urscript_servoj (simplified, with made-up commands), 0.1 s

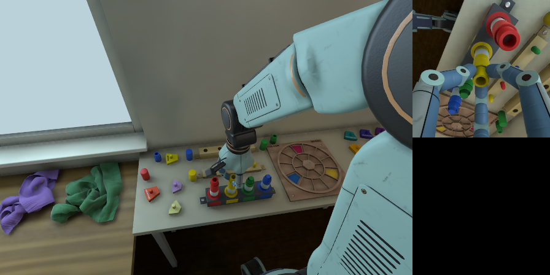R joints 9 -2 134 1 39 10, 289 -51 125, -2 -1 -100, 94 -33 -1, 15, tips 0 -16 146, 13 7 146, -14 8 146. Torso joints 234. Base. Camera 45 173 661, 59 -32 -74, -47 -88 0
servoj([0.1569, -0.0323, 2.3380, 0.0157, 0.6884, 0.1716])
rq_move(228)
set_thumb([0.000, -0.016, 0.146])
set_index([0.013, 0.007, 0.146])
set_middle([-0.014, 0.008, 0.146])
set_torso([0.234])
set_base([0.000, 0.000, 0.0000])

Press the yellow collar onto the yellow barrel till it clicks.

servoj([0.1566, -0.0364, 2.3356, 0.0146, 0.6947, 0.1727])
rq_move(237)
set_thumb([0.000, -0.017, 0.146])
set_index([0.014, 0.007, 0.146])
set_middle([-0.015, 0.008, 0.146])
set_base([0.000, 0.000, -0.0001])
